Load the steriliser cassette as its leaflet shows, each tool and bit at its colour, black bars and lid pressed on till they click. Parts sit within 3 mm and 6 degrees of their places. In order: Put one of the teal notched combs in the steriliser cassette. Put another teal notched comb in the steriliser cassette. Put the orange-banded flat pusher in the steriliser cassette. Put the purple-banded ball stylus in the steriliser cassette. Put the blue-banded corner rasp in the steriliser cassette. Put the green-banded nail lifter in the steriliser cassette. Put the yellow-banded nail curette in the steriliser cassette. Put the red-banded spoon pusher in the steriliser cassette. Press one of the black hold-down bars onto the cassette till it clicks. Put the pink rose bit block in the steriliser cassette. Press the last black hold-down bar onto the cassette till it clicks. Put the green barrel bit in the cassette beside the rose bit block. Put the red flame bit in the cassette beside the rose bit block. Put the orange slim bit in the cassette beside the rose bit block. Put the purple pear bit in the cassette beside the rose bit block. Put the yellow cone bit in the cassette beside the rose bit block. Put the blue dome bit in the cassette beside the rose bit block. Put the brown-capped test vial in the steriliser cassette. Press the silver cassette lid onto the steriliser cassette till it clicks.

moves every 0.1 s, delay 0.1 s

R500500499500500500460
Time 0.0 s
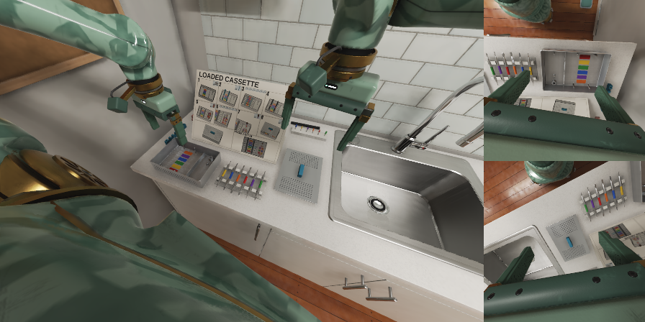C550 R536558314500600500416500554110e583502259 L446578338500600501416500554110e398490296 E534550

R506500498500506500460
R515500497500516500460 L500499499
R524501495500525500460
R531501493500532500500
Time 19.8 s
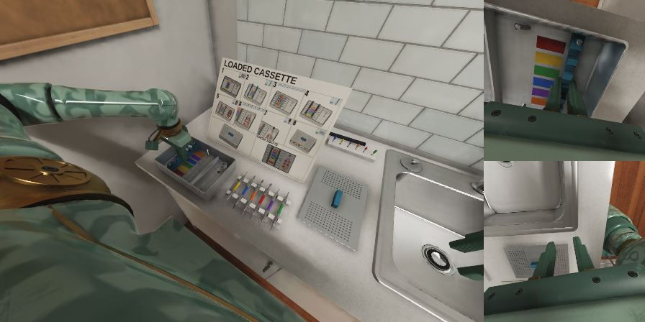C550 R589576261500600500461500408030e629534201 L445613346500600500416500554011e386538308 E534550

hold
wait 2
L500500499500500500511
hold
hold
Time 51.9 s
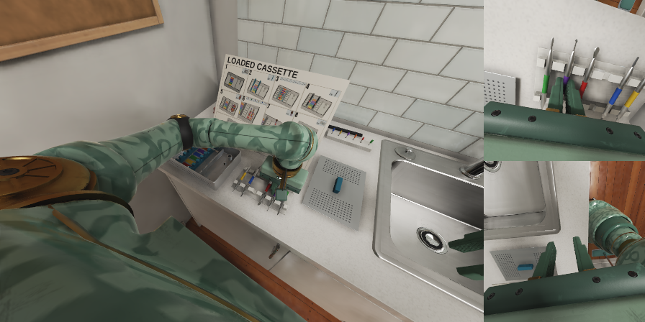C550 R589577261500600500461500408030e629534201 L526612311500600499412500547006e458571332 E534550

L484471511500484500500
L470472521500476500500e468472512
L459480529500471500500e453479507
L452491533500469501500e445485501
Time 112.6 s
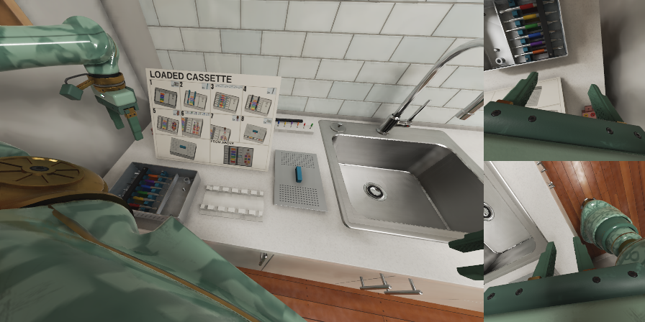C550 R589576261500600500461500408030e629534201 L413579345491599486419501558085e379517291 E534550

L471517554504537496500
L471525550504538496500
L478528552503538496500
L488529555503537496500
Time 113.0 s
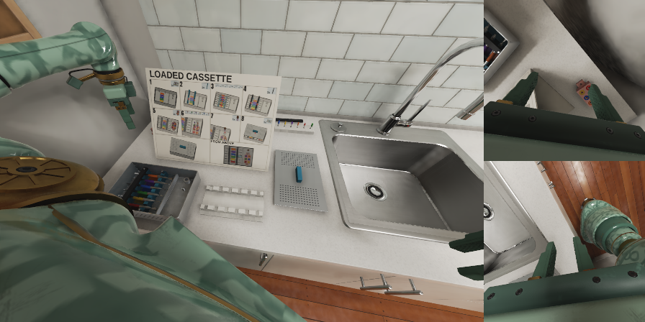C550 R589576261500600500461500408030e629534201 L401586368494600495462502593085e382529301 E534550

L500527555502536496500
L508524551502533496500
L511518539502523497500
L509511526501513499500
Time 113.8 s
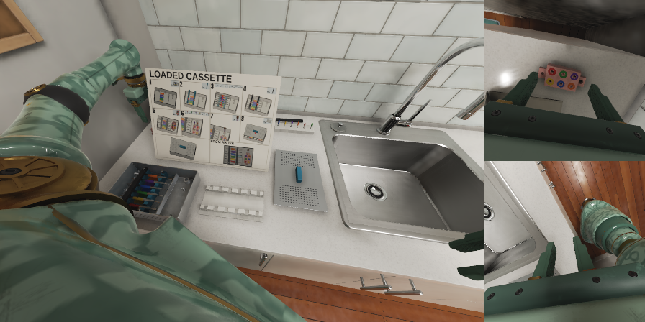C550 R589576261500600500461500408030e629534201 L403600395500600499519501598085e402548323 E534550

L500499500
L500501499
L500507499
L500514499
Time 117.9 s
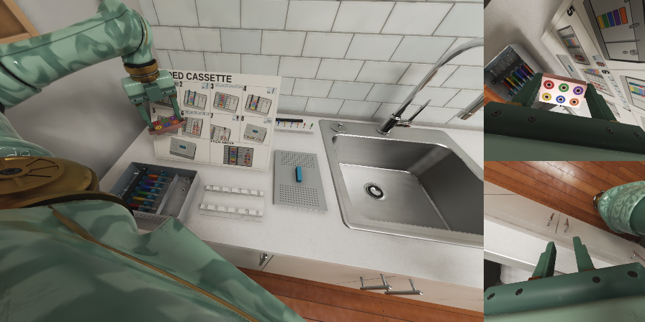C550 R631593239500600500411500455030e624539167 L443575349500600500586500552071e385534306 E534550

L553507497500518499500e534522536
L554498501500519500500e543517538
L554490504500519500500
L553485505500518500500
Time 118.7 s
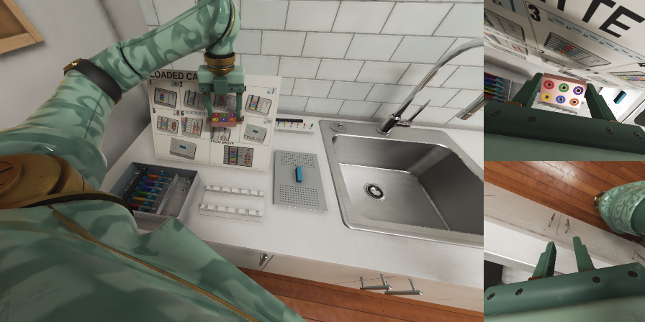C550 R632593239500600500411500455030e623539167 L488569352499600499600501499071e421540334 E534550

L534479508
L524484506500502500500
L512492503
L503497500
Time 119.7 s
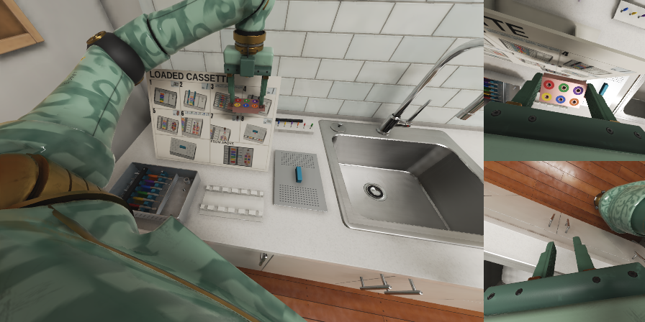C550 R632593239500600500411500455030e623539167 L502561355500600500600500492071e436530338 E534550

B500498518
B500497527
B500496536
B500495544
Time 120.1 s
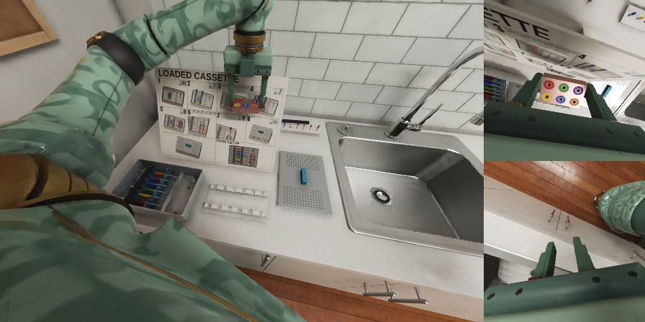C550 R632593239500600500411500455030e623539167 L502561355500600500600500492071e436530338 E534550

B500494552
B500494559
B500493566
B500492571
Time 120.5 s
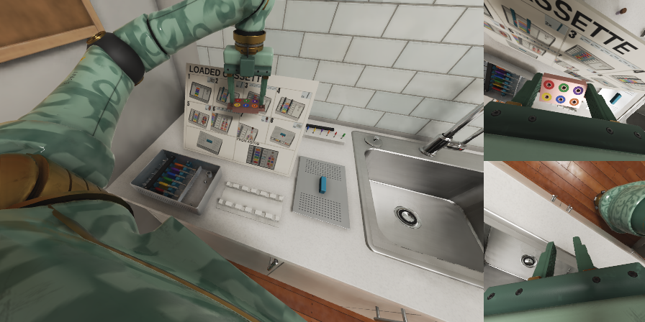C550 R632593239500600500411500455030e623539167 L502561355500600500600500492071e436530338 E534550

B500492575
B500492578
B500492580
B500491580
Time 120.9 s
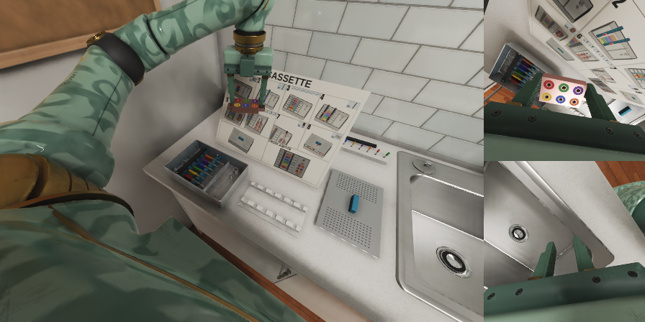C550 R632593239500600500411500455030e623539167 L502561355500600500600500492071e436530338 E534550

B500491580
B501492579
B501492576
B500492572
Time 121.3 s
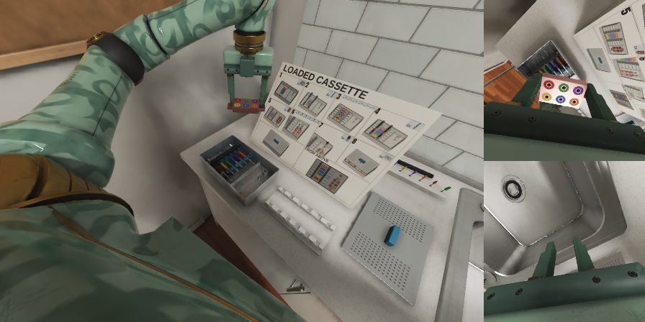C550 R632593239500600500411500455030e623539167 L502561355500600500600500492071e436530339 E534550

B500493567
B500493561
B500494555
B500495548
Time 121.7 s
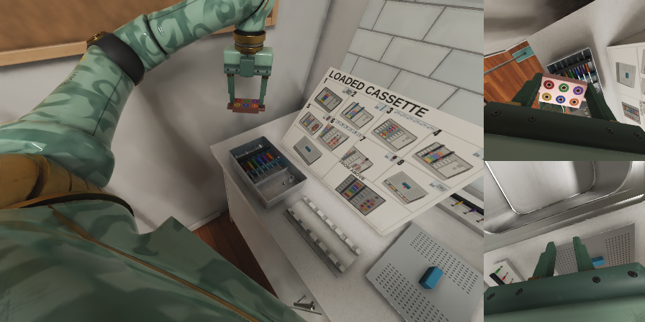C550 R632593239500600500411500455030e624539167 L502561355500600500600500492071e437530338 E534550

B500496539
B500497530
B500498521
B500499512
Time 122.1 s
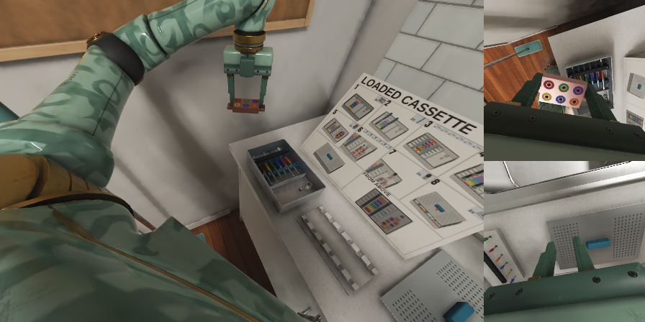C550 R632593239500600500411500455030e623539167 L502561355500600500600500492071e436530338 E534550

hold
hold
hold
E493500
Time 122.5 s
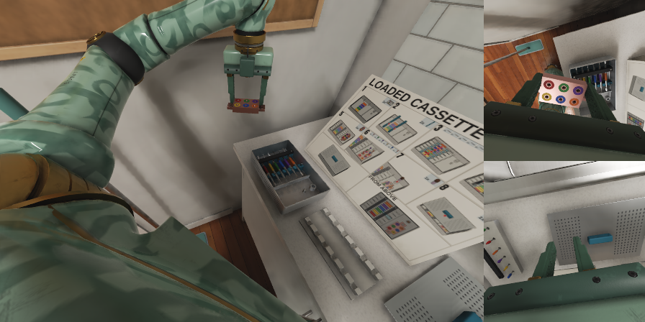C550 R632593239500600500411500455030e623539167 L502561355500600500600500492071e436530338 E534550

E472500
E440500
E406500
E383500
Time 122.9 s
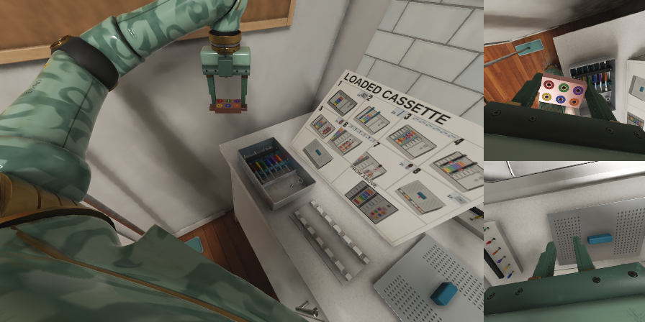C550 R629593259500600500419500442030e631539186 L483561354500600500600500507071e421530327 E525550

E374500
E383500
E408500
E444500
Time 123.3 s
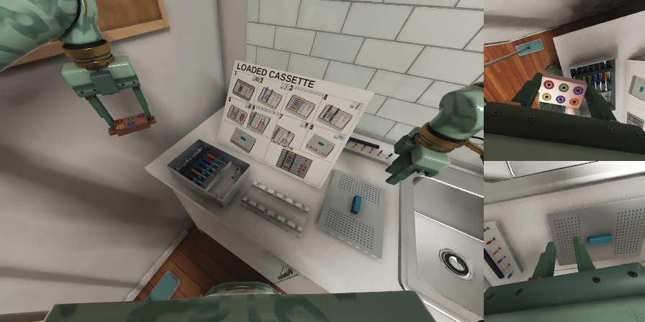C550 R597593319500600500458500409030e635539257 L423561329500600500583500556071e382530275 E495550

hold
hold
hold
hold
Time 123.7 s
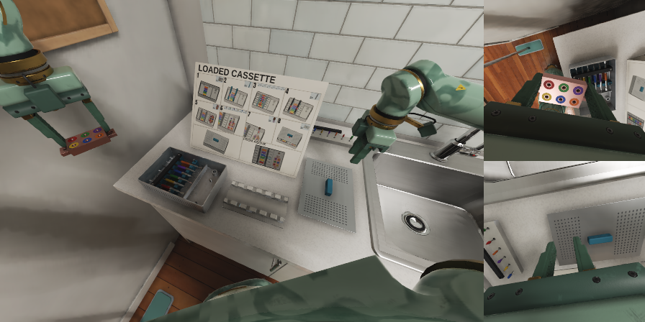C550 R584593331500600500471500404030e630539275 L410561317500600500574500567071e377530258 E487550

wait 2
R501501511
R502502525501500499500
R503504539503500499500
R504505548503500499500
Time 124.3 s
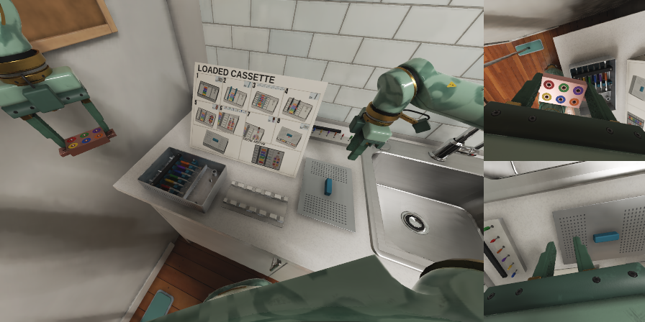C550 R584593335500600500471500404030e628540279 L410561317500600500574500567071e377530258 E487550

R504505554504500499500
R504506556504500499500
R504506556504500499500
R504505556504500499500
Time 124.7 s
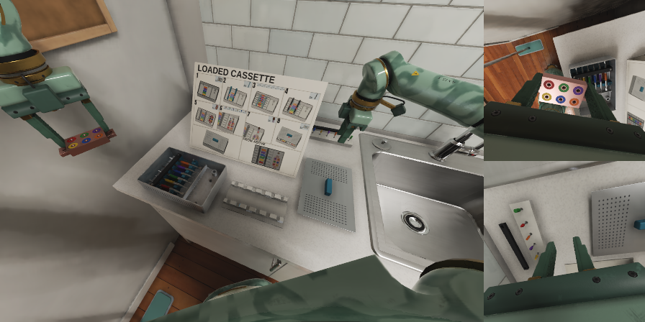C550 R585596359501600504471505404030e619542293 L410561317500600500574500567071e377530258 E487550

R504505554505501498500
R504504550
R503503539503500499500
R502502527503500499500
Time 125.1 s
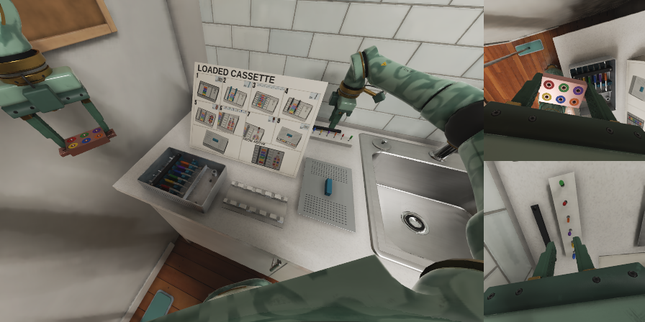C550 R587598382503600509471509405030e603544307 L410561317500600500574500567071e377530258 E487550

R502500514503500499500
hold
hold
R500500500
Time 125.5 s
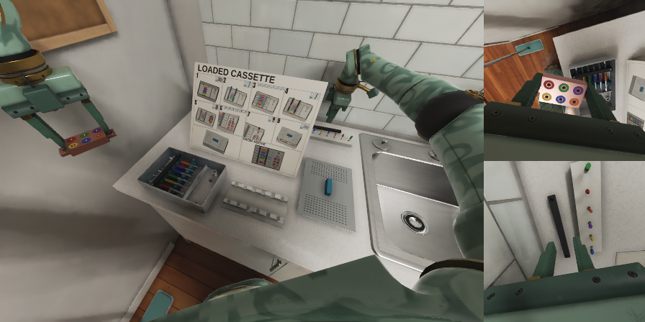C550 R587599390503599511471512405030e596544312 L410561317500600499574500567071e377530258 E487550

R500501500
R501505501
R502510503
R501516503
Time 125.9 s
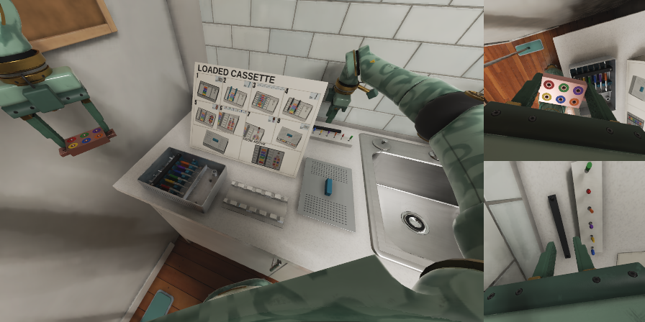C550 R588600390504599512471512405030e595545312 L410561317500600499574500567071e377530258 E487550

R501521502
R501521502
R501518502
R501514501
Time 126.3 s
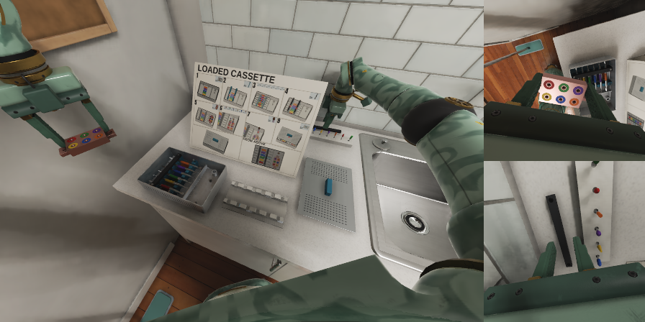C550 R588608391503599512471512405030e592549313 L410561317500600499574500567071e377530258 E487550

R501511500
R501508501
R500506500
hold
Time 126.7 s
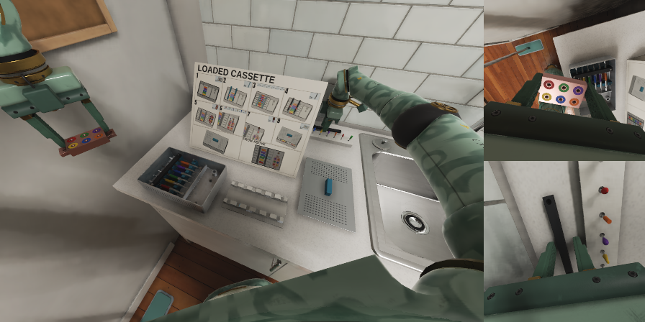C550 R588614392503599512471512405030e589551314 L410561317500600500574500567071e377530258 E487550

hold
hold
R500500500500500500470
hold
hold
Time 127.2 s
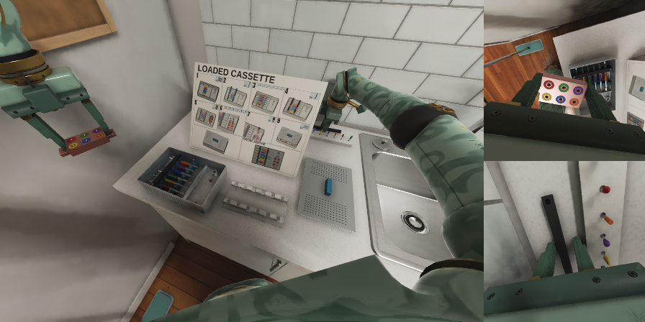C550 R588615392503599512471512405030e589552314 L410561317500600500574500567071e377530258 E487550

R501501500
hold
hold
R501486500
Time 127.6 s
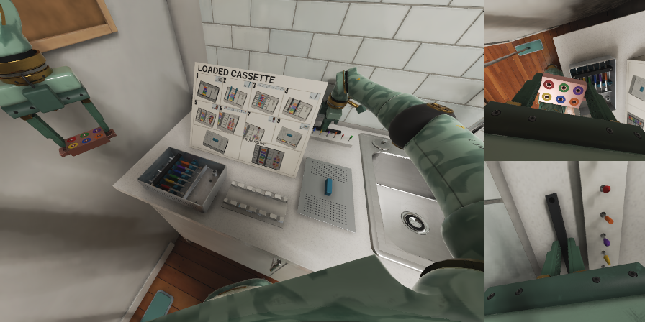C550 R588615393503599512471512405013e589552314 L410561317500600500574500567071e377530258 E487550

R500470497500499500500
R497457486500494500500
R494453471499489500500
R493458456498486501500
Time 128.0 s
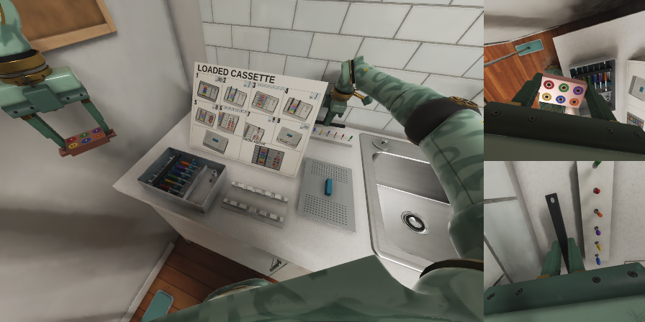C550 R588604390503599512475513404013e596546311 L410561317500600499574500567071e377530258 E487550

R492467445497485501500
R493474439497484501500
R492477438497484501500
R486479439497485500500
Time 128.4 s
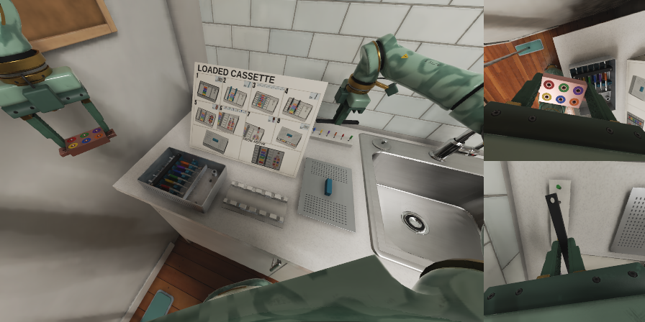C550 R585589368501599511496512401013e616540297 L410561317500600499574500567071e377530258 E487550

R477482441497485500500
R466487446497485500500
R457490452498484500500
R448495461498484501500e491495512
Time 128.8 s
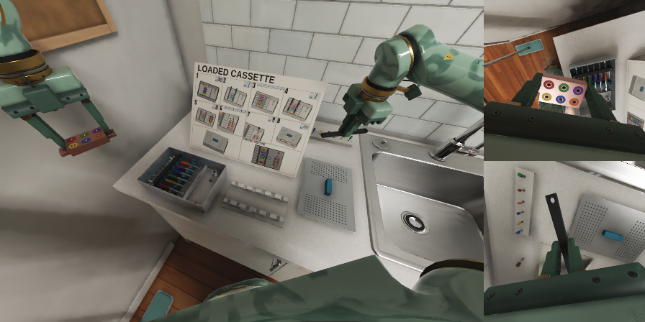C550 R578582346499600509516509402013e624538286 L410561317500600499574500567071e377530258 E487550

R440500469497485501500
R435505477498485500500
R432508483498484500500
R431509489498484500500
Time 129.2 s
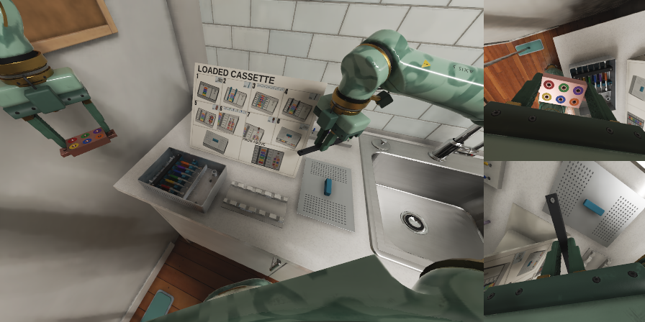C550 R551582329498600506541506409013e617537296 L410562317500600499574500567071e377530258 E487550

R432510492499484501500
R433511495499485501500
R434512497499485500500
R435513499499484500500
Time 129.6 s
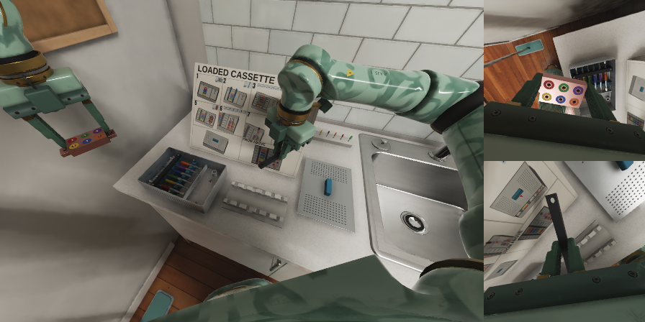C550 R526585326498600504559504419013e594540313 L410562317500600499574500567071e377530258 E487550

R436513500500484500500
R437514501500485500500
R437514501500485500500
R436514501500484500500
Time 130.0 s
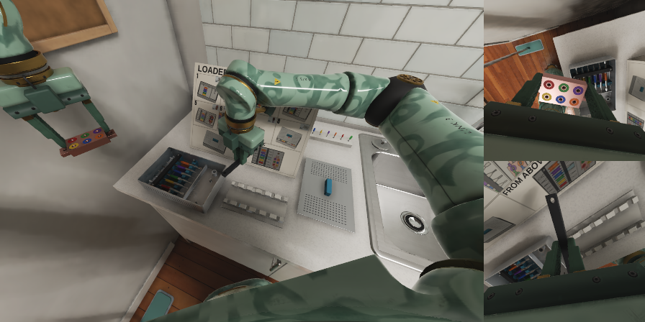C550 R495592325499600501578501437013e567542320 L410562317500600499574500567071e377530258 E487550

R437514501500484500500
R438514501500485501500
R442513500500486501500
R453510500500491500500
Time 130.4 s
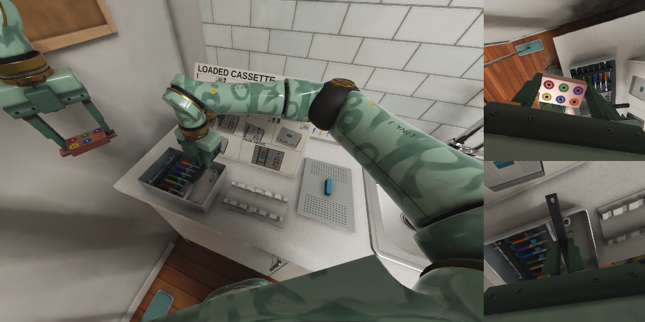C550 R468598326500600500590500456013e540543318 L410562317500600499574500567071e377530258 E487550

R466506500501496500500
R482503500501498501500
hold
hold
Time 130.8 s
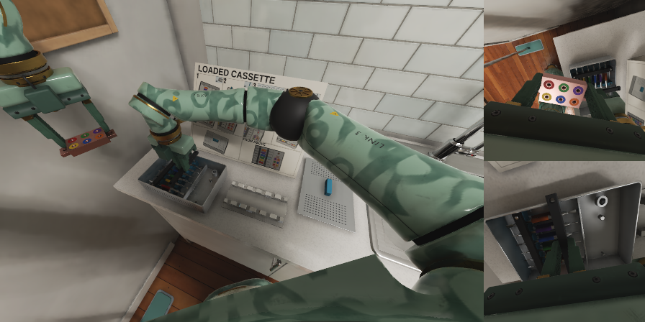C550 R453602326501600500594499465013e524544312 L410562317500600500574500567071e377530258 E487550

hold
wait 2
R500499499
hold
R499499499
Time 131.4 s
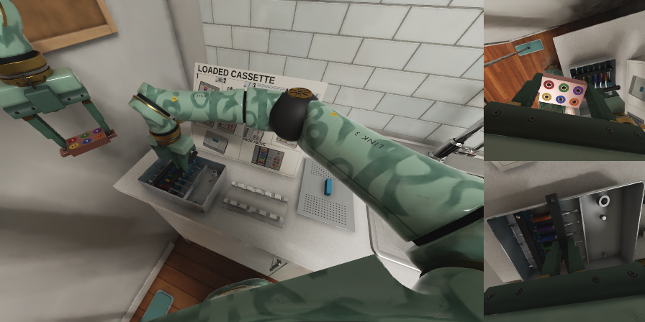C550 R453602326500600500594500465013e524544312 L410562317500600499574500567071e377530258 E487550

hold
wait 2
R500499498
R499500496
R498500495
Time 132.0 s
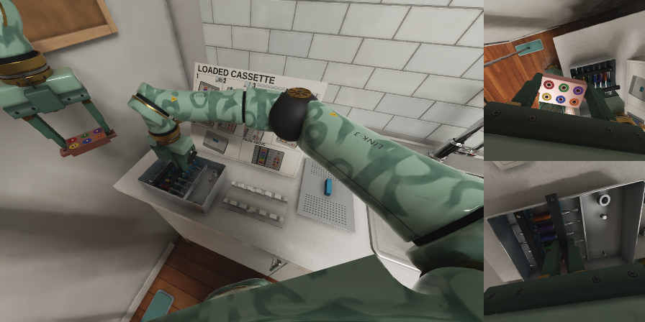C550 R452601325500600500594500465013e523544312 L410562317500600499574500567071e377530258 E487550

R498500494500501500500
R498499494
R498500495
R499502497
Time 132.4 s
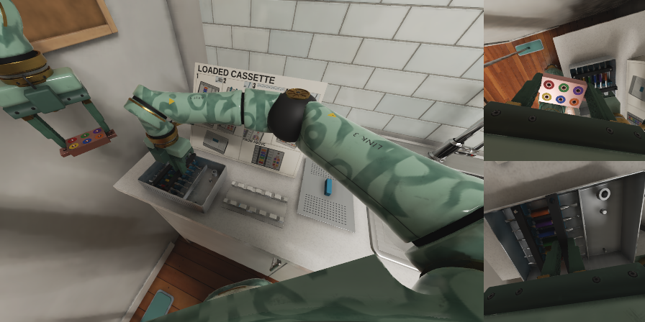C550 R451602323500600500593500464013e523544312 L410562317500600499574500567071e377530258 E487550

R500505498
R500505499500500501500
R500505500
R500505499
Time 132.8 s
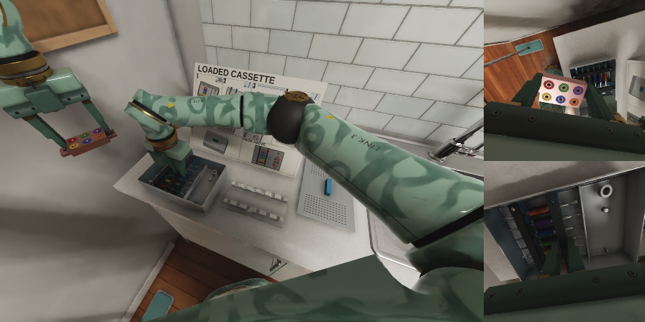C550 R451604323500600500593500464013e523545312 L410562317500600499574500567071e377530258 E487550

R500505499
R500505499
R500505499
R501505499
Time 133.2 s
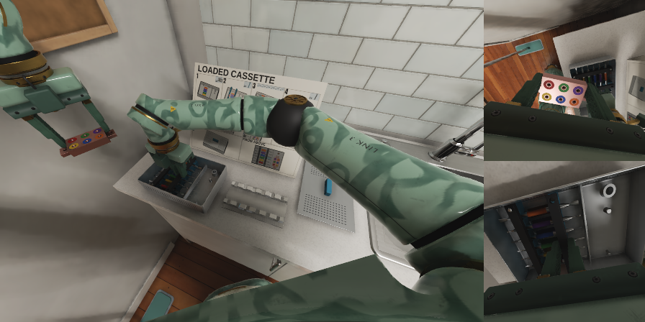C550 R451606323499600500593500464013e523547311 L410562317500600499574500567071e377530258 E487550

R501507499
R500498499
R500493499
hold
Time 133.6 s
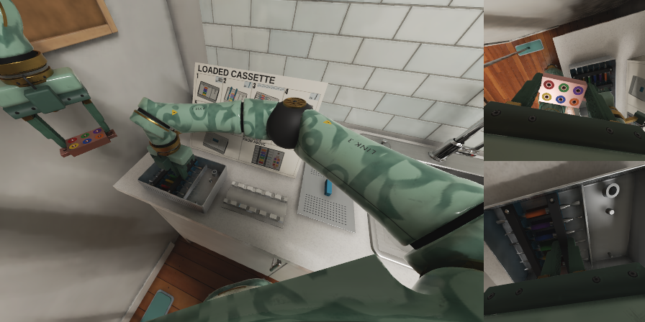C550 R451607323499600500593500464013e523547311 L410562317500600499574500567071e377530258 E487550

hold
hold
hold
R500492499
R500485499
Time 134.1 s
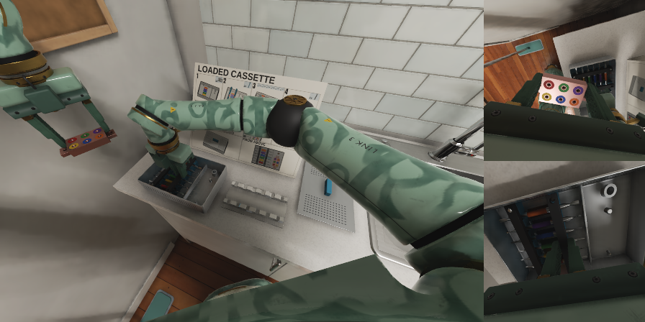C550 R451606323500600500593500464013e522547311 L410562317500600499574500567071e377530258 E487550

R500483499
R501486499
R501491499
hold
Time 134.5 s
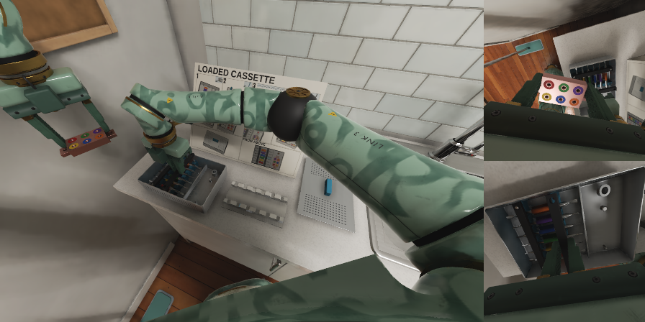C550 R451601323499600500593501464013e523543312 L410562317500600499574500567071e377530258 E487550

R500499500
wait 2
R501500500
R501501500
R501503500
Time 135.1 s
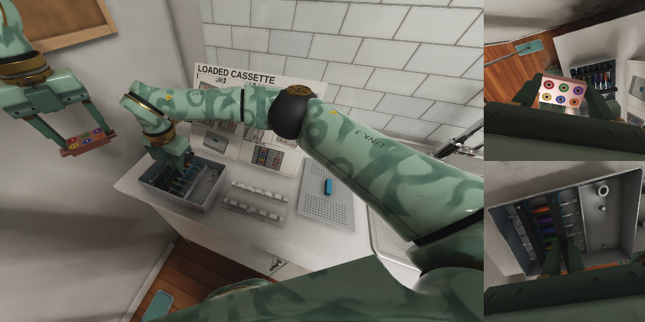C550 R451599323499600500593500464013e523542312 L410562317500600499574500567071e377530258 E487550

R500504500
R500505500
R500505499
R501505499
